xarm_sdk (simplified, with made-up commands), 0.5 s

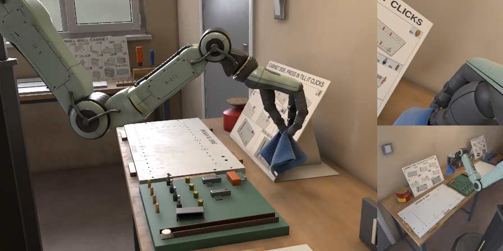R 673 317 159, 18 10 -98, 85 49 20, 0, tips 19 46 150, 28 64 151, 5 61 150, -16 59 146. Base. Camera 1021 -616 457, -54 79 -28, 83 55 -4
arm.set_servo_cartesian([673.5, 317.3, 158.6, 168.2, 0.3, 120.0])
arm.set_gripper_position(0)
arm.move_thumb(19.0, 46.1, 149.8)
arm.move_index(27.5, 64.1, 151.3)
arm.move_middle(5.0, 61.4, 150.2)
arm.move_ring(-16.0, 58.8, 145.7)
base.move(0.0, 0.0, 0.0)

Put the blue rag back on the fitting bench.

arm.set_servo_cartesian([757.7, 321.3, 102.7, 175.7, 0.5, 115.7])
arm.move_thumb(24.3, 84.6, 132.2)
arm.move_index(25.6, 38.8, 140.3)
arm.move_middle(6.1, 51.1, 144.9)
